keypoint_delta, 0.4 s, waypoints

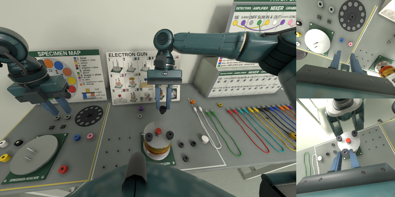R 52 266 252, -1 82 -58, -100 0 1, 24. L -299 274 237, 0 100 0, 97 0 24, 29. Base. Camera 464, 0 68 74, 100 0 0

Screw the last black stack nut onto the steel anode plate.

R450522477530499520581499503 L500500500500500500500500500
